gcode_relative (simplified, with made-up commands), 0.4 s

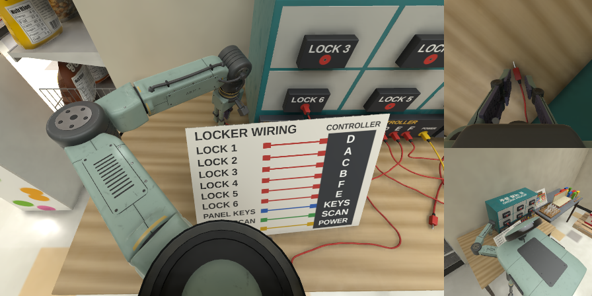R 760 -5 35, 22 11 -97, 65 -75 6, 27. Base. Head 0 53. Camera 230 0 562, 60 0 -80, 0 -100 0

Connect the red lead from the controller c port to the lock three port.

G91 G1 X0.2 Y-0.3 Z-9.5 A0.1 B-0.2 C0.0 S0.0
